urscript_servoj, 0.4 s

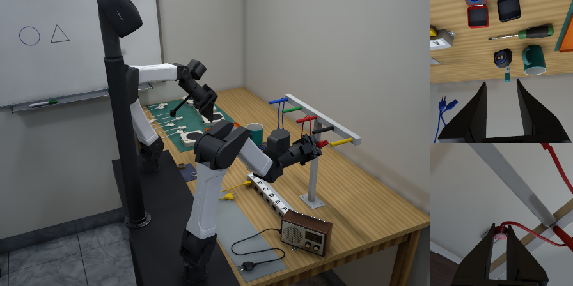R joints 25 16 124 -55 107 48, 560 -86 1053, 99 14 7, -14 64 76, 18. L joints -26 -21 123 43 67 -22, 334 377 1000, 65 -11 -75, 9 99 -7, 42. Camera -144 -1137 1729, 28 84 -47, 94 -33 -3
servoj([0.4407, 0.2793, 2.1696, -0.9539, 1.8743, 0.8412]) # right
rq_move(194) # right
servoj([-0.4498, -0.3738, 2.1399, 0.7552, 1.1747, -0.3874]) # left
rq_move(112) # left

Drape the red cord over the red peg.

servoj([0.3628, 0.4261, 2.2113, -1.0338, 1.6475, 1.5526]) # right
rq_move(228) # right
